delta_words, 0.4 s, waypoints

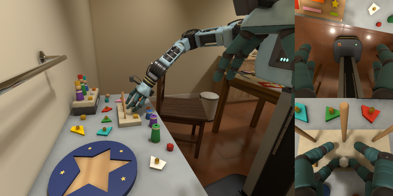R -74 318 643, -58 80 -14, -23 0 97, 34, tips 19 -25 131, 19 26 131, -19 17 133, -19 -17 133. L 189 72 238, 0 100 0, -39 0 92, 112, tips 19 66 131, 19 -66 131, -19 -66 131, -19 66 131. Base. Camera 368, 1 39 92, 100 -2 0

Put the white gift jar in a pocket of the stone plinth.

R right 3 up 19 away 2 ccw 1 open 1t500500500i500501500m500506499r500493499 L right 0 tipaway 0 B500500500
